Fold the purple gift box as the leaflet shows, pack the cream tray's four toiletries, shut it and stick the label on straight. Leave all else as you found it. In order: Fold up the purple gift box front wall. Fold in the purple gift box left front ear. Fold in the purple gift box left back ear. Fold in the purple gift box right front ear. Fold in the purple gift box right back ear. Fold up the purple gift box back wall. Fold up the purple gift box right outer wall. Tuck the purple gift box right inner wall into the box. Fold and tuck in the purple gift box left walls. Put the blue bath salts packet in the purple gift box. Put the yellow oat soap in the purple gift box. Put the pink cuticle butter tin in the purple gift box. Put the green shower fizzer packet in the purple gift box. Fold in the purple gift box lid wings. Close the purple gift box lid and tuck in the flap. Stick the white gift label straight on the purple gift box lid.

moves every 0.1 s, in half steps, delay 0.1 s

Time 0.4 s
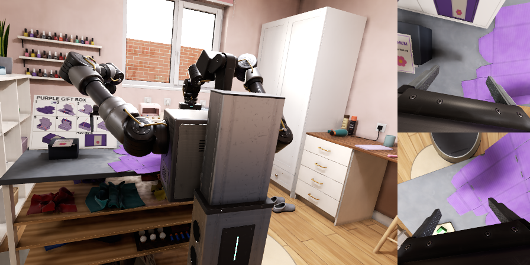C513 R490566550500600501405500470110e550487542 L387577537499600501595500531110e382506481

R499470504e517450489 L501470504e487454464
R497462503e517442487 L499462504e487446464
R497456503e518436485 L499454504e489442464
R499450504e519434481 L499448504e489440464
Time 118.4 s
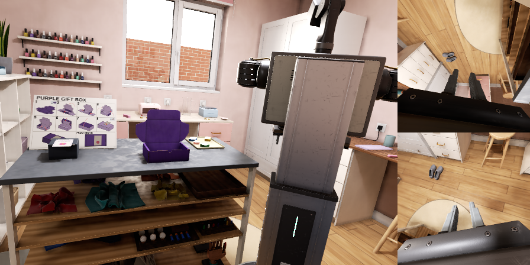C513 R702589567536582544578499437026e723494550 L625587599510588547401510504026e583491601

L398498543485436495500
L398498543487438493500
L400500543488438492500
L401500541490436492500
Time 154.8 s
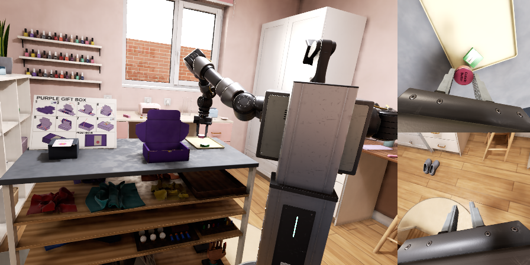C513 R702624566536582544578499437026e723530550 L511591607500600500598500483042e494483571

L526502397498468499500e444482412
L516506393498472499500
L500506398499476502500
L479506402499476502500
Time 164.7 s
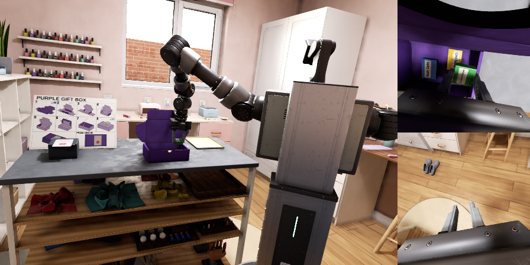C513 R702625567536582544578499437026e723530550 L474589559495599515594500533043e472477511

L398512490513492507500
L412528492511492506500
L443556499
L476576507
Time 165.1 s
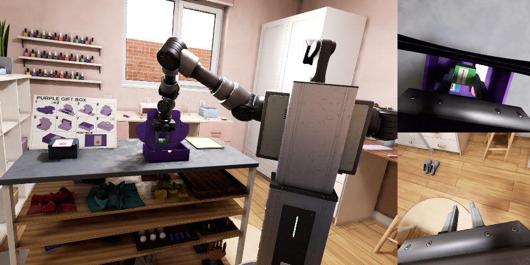C513 R702625567536582544578499437026e723530550 L453592556490597523592500539043e470482501

L494572511
L499552508
L501526504
L501508503
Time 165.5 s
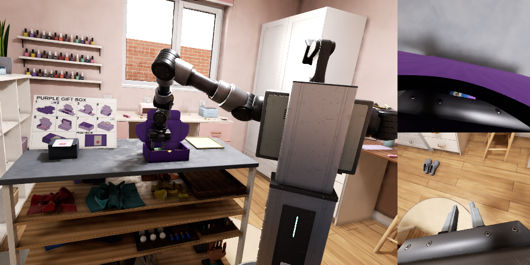C513 R702625567536582544578499437026e723530550 L449606556489597524592500539043e465492505

hold
L501502503500500500500
L501502503500500500515
L501502503500500500509
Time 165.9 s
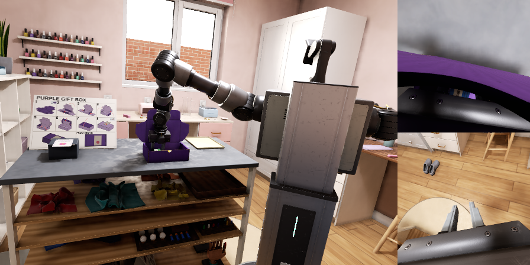C513 R702625567536582544578499437026e723530550 L450606556489596524592500539043e465493505

hold
hold
L501494503
L503458499
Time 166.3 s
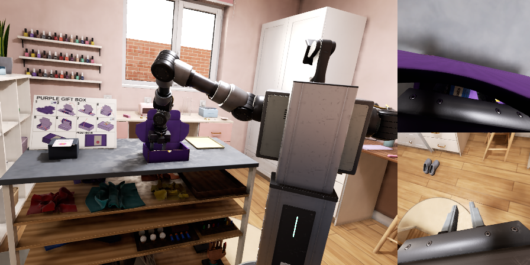C513 R702625567536582544578499437026e723530550 L450606556489596524592500539052e465493504

L508418494
L529408489494500498500
L556424486489500496500
L583458487484500492500
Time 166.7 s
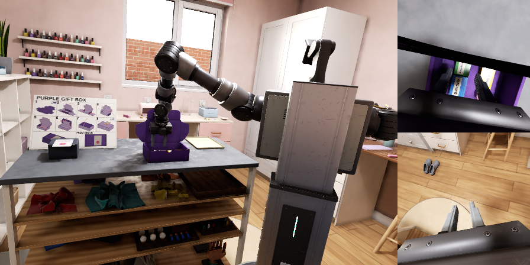C513 R702624567536582544578499437026e723530550 L452593554490597523592500539052e470482500

L601484489480502491500
L609494496485510488500
L613492506490520486500
L609490521502534482500
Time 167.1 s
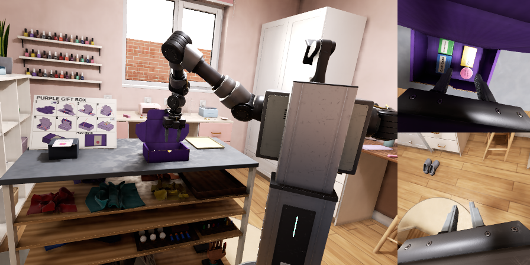C513 R702625567536582544578499437026e723530550 L475586552498599512594498535052e476472507

L606488535512548479500
L599486545519554477500
R502502505499502504500 L593486550521558476500
R501484503493514521500e528446480 L590486551524558474500
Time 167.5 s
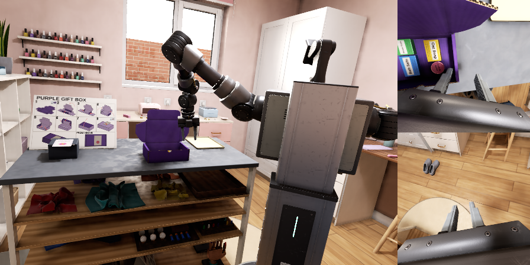C513 R702625567536582544578499437026e723530550 L494583557514598517599485506052e474474506

R499464502486526540500e568422450 L591484549524556474500
R495452502485532550500 L592482545523556476500
R492448506483532554500 L595482544523558476500
R488448509483532554500 L599482543523558476500
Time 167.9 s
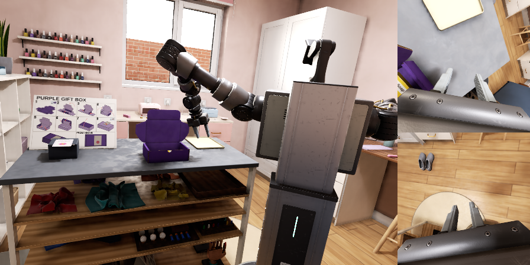C513 R701617566522592533566512425026e736520540 L514579567540589522587470462052e469483508

R483446513484532552500 L604484543523556476500
R476446519484534552500 L605484539522552478500
R471448524484534552504 L606486535522550480500
R463448532484532552500 L608486531519546481500
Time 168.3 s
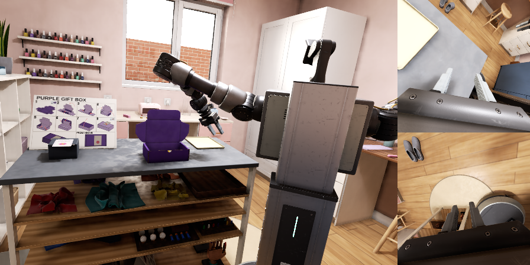C513 R698605568492597521539522411026e749515526 L536575575562577515558468426052e464495520

R454448539484532552507 L610488530519544481500
R446448545484534552500e521496469 L611488528519542481500
R443448548484534552504e520502473 L611488528519540483500
R442450550486532552500e517512476 L608488530519540483500
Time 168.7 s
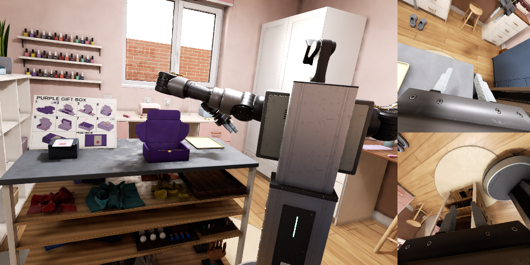C513 R686592576457589516504519402037e753516521 L562571581576565501522476406052e464522546

R444448550486532552503 L609490528519540483500
R444446552484534552500 L609490528519540483500
R449450550485532548500 L606488529519538483500e568564583
R470470532491520531500 L607488527519538481500
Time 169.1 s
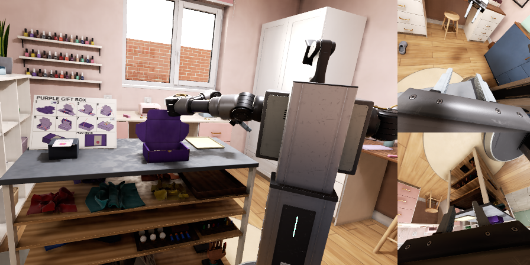C513 R675581585434573519478506403040e753521521 L582569585581557487494486401052e475543565

L598490524519536483500
R501502504 L562494517510522491500
L522498510503508497500
hold
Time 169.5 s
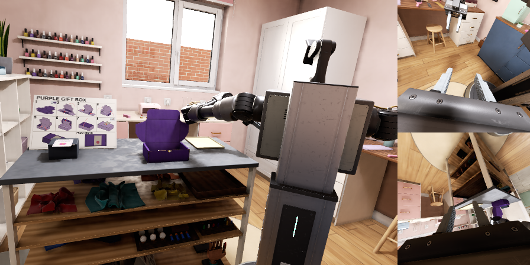C513 R672577589427564523469499405040e754525521 L601566590582551473469499405052e494553582

hold
hold
hold
R500506506
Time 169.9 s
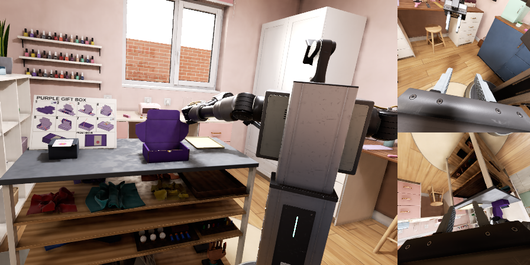C513 R671577588427564523470499405040e754525521 L601566589582551473468500405052e495553582

R499506510
R500506511
hold
hold
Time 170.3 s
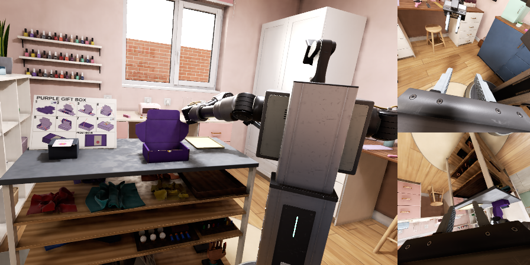C513 R671578589427564523470499405040e753525522 L601566589582551473469500405052e495553582

R501502504
hold
R501500504 L500500506
R501490504e514476479 L500490506e476476483
R501476504e514460479 L501474504e476460483
R501462504e514448479 L501462504e478448484
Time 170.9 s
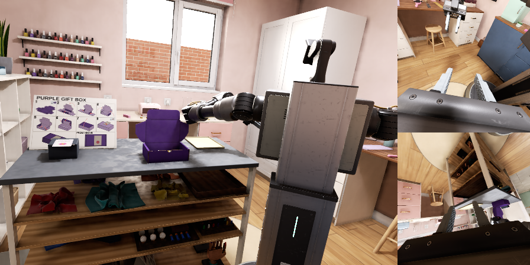C513 R671576589427564523470499405040e753524522 L601565590582551473469500405052e494552582

R501454503e514442479 L502452505e477444486
R501450504e514440479 L502450505e479442486
R501454504e514444479 L501454504e477446486
R501458504e514446479 L500458506e476448483
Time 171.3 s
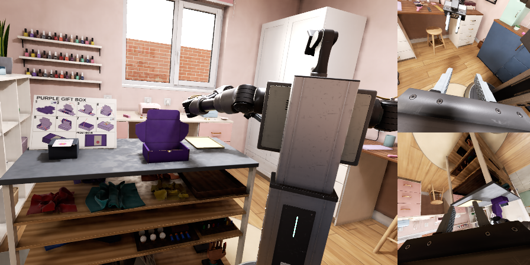C513 R671566589427564523470499405040e753515522 L601555589582551473469500405052e495543583

R501464504e514448479 L500462506e476448483
R502462505e514446479 L502460505e476446483
R502460505e514446479 L502458505e476446483
R502456505e514444477 L502456507e476444483
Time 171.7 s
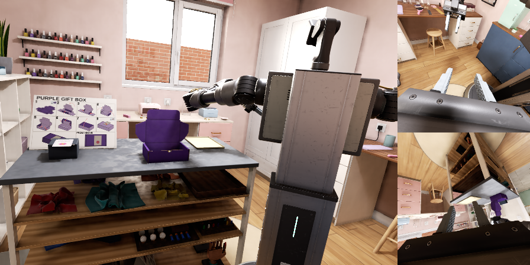C513 R671556589427564523470499405040e753503522 L601544589582551473469500405052e495531583

R501460504e514444479 L500458506e474444483
R501462504e514446479 L501462504e474446483
R501470504e514450479 L502470505e473452480
R501484504e514464479 L502482507e473464480
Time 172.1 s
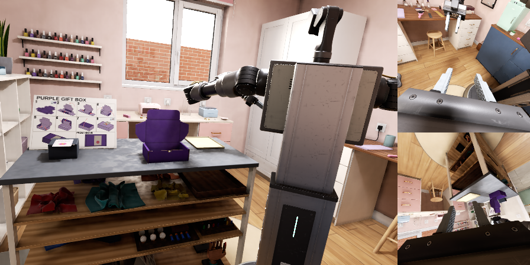C513 R671547589427564523470499405040e753496522 L601536589582551473469500405052e495524583

hold
hold
hold
hold
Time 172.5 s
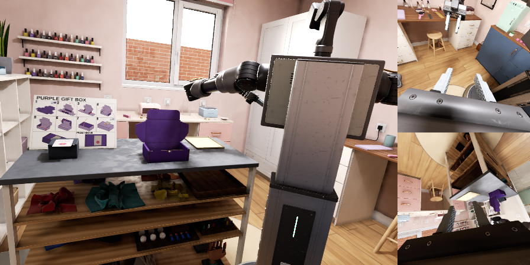C513 R671545589427564523470499405040e753493522 L601534589582551473469500405052e495521583

hold
B500500498
B500500490
B500500479
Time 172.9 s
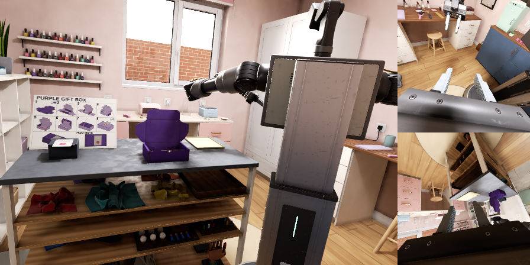C513 R671545589427564523469499405040e753493522 L601534589582551473468500405052e495521583

R505504504 L504502506 B500500467
B500500456
B500500446
B502500435
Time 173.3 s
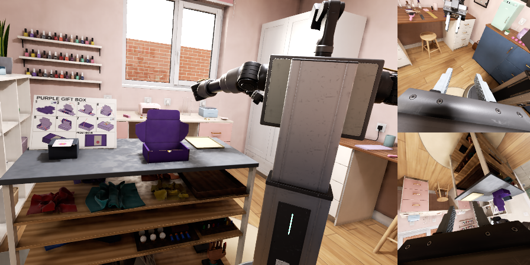C513 R684545582430564530460499409040e757493509 L614533590578551464459500409052e505521592

R497500490 L494502492 B502500428
B501500426
L490494480 B499500424
B498500423
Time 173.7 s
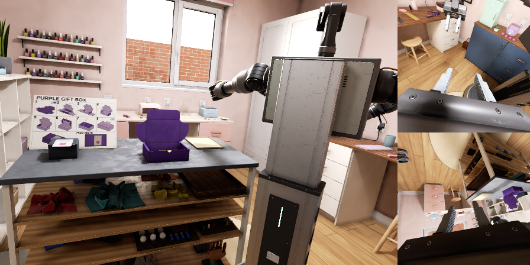C513 R706545564438564545441499419040e762492475 L639534587569551448440500420052e529520610

R500504506 B498500423
B499500423
B500500428
B499500435
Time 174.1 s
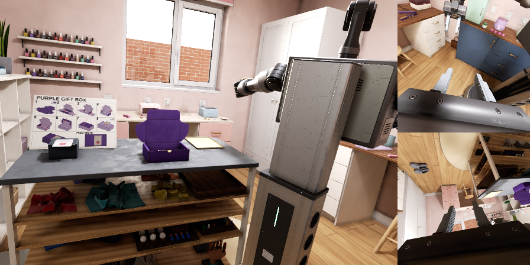C513 R729546532450563560422499437040e756490438 L670533571553552433421500438052e562518626

B499500444
B500500451
B500500461
R518510485 B500500470
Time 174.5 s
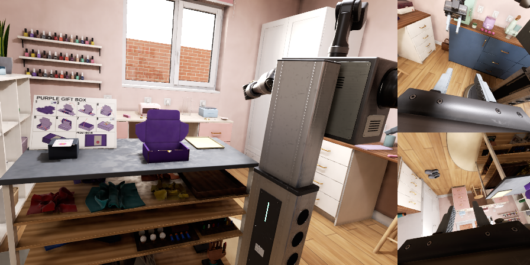C513 R731545520460565565414499448040e750490421 L679534567545550426414501449052e580518630

L499502496 B500500483
R486496516 L486504516 B498500495
B492500501
B483500502
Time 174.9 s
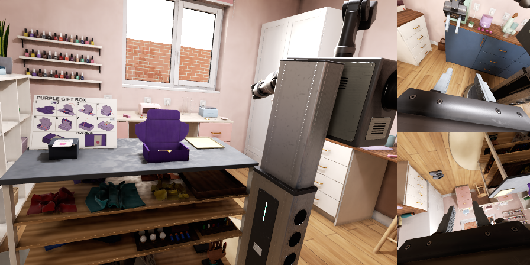C513 R733545513463564567412499452040e747490412 L683533562541551424412501453052e590518631

B472500500
B462500498
B454500497
B446500498
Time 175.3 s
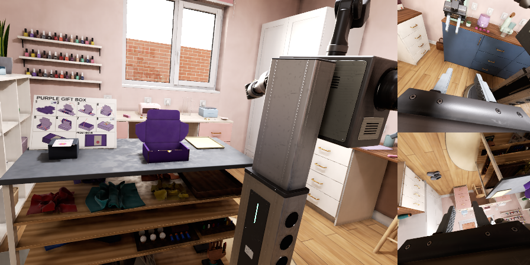C513 R723545507462564567412499452040e737490408 L672533555541551424412500453052e579518626

B440500499
L498508506 B435500499
B434500499
B432500499
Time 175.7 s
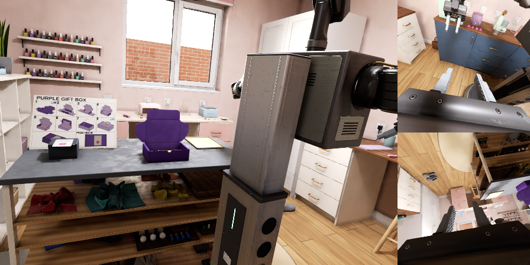C513 R698545496463564567412499452040e714490396 L648533544541551424412500453052e557518615

B431500500
B435500500
B439500500
B444500499
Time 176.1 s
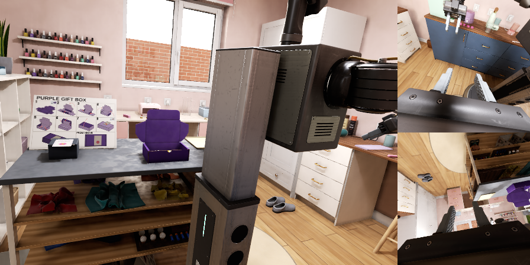C513 R672545482463564567412499452040e688490383 L622533531541551424412501453052e531518602

B450500499
B459500499
B469500500
R506506508 B478500500
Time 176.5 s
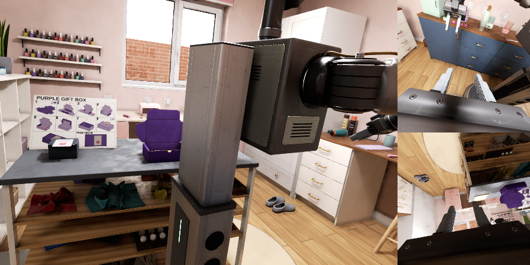C513 R654545472463564568412500452040e669490373 L604533521541551424412501453052e513518592

B489500500
B497500503
B500500509
B501500516
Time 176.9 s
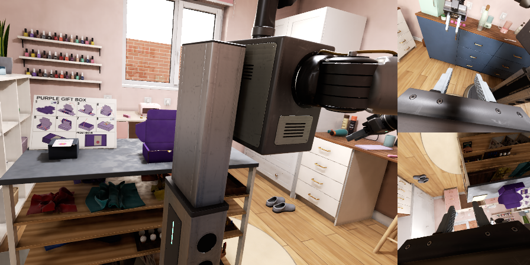C513 R651545472462564567412499452040e664490371 L600533520541551424412500452052e506518589

B501500523
B500500530
R497502508 L495506507 B500500537
B500500543
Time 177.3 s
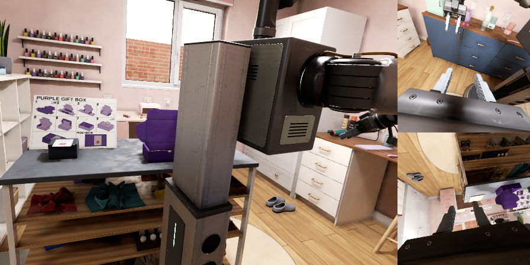C513 R648545480458564564416499446040e667490379 L594533525546551427415501447052e498518588

B500500548
B500500554
B500500560
R496502505 L496506505 B500500564
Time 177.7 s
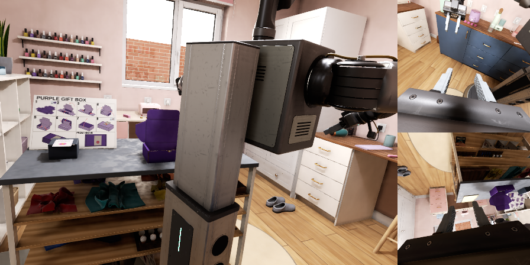C513 R639545499449564557425499434040e673490400 L579533535557551435425500434052e475518583

L496506505 B500500569
B501500573
R504504501 B501500583
L528508505499498502500 B501500587
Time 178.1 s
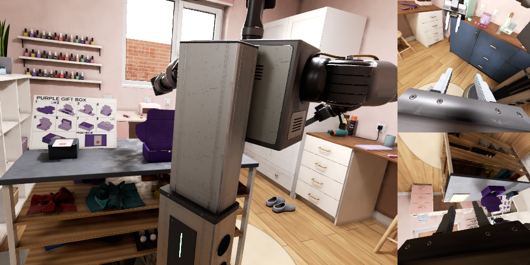C513 R612543524438565543443501418040e677492437 L545533545572549450442501418052e444519567

R556524505500500506500 B501500584
B501500581
L532494486 B501500581
B500500584
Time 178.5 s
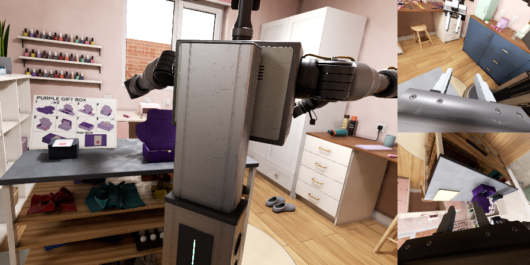C513 R599546543428563528463499407040e674493464 L528534548579551467462500407052e424521552

B499500586
B499500586
B500500584
B500500581
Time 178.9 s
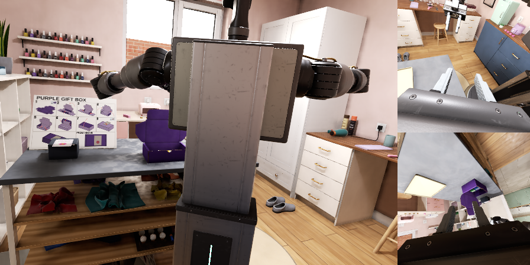C513 R564545558424564509488499401040e661493501 L495534545586550489487500401052e396520523

B499500576
L501502504 B499500575
B500500572
B501500567
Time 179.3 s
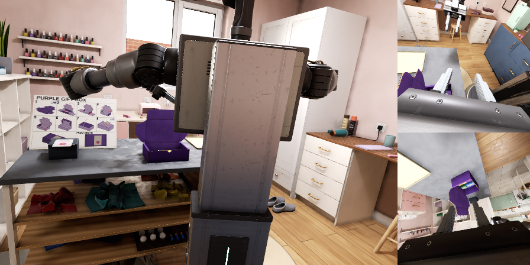C513 R536545563423564492511499401040e641493531 L472533534586551509510500400052e378520490

B501499561
B500499557
B501499553
B502499551
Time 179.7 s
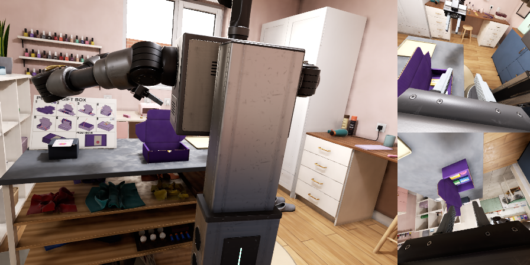C513 R514545562426564479527499404040e621493550 L455533524583551523527500404052e370521462

R495504507 B502500544
B501500535
L499502508 B500500525
R505502504 B499500517
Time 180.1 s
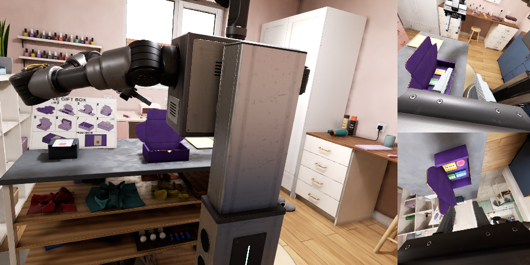C513 R497545561429564470539499408040e605493562 L443534516580550533538500408052e367520443

L504500506500502500500 B499500509
hold
R502504507
hold
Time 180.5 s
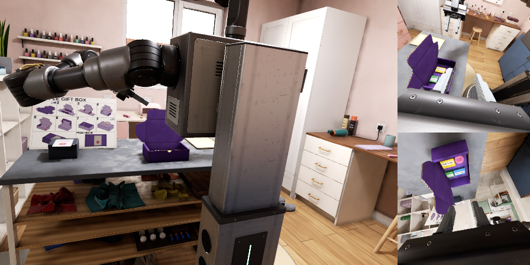C513 R494545560430564468541499409040e600493564 L441534513579550534540500408052e367521438

hold
hold
hold
hold
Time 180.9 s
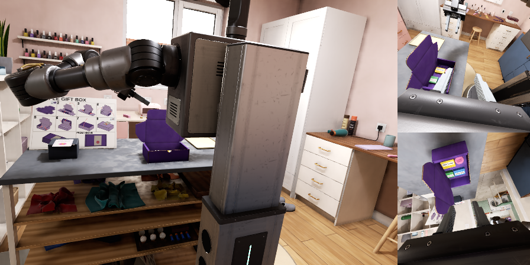C513 R495545560430564468541499409040e601493564 L442533513579550534540500408052e367521438

hold
hold
hold
R487522544 L482532534
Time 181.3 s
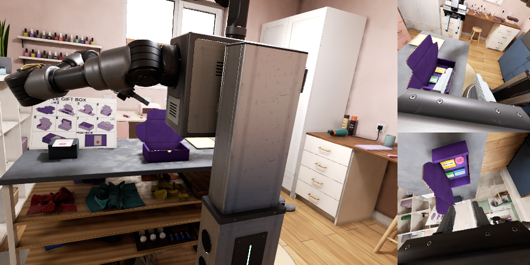C513 R495545560430564468541499409040e601493564 L442534514579550534540500408052e367521438

R471540583 L462560567
R461550599500502500500 L449574584
R462548590 L446574587
R477530560 L450572582
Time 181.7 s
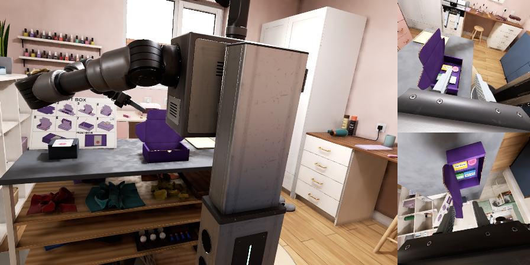C513 R489552575430564469540499409040e592496566 L434545526580550534539500408052e370524445

R493514527 L453570579
R500506511 L455570580
L454572583
L450576588
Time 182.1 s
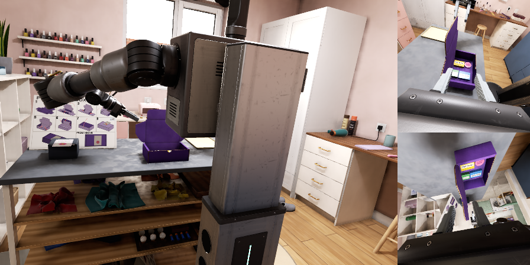C513 R487554580429564469540500408040e585497567 L423561543580550534539500408052e377525463

L448578588
L455574580498498499500e534472567
L462568572e538470562
L469554559498498499500
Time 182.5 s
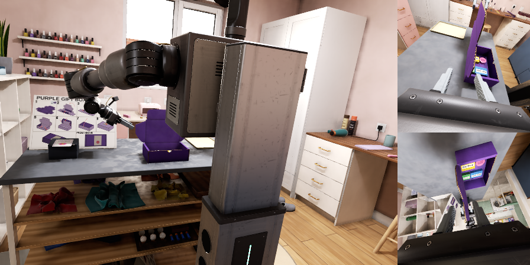C513 R487555580430564469540500408040e585497567 L414573556579550535541500409052e386520480

R500504506500500500500 L480538540498498499500
L487528525498498499500
hold
hold
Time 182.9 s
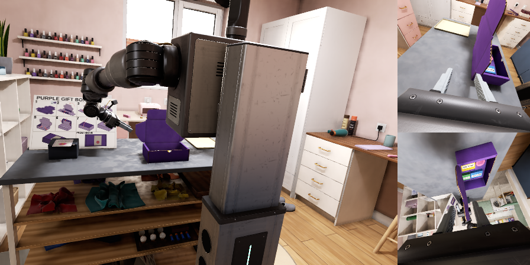C513 R487554580429564469540500408040e585497567 L412578561579550536541501409052e395518491

hold
R502506507
hold
L492512516
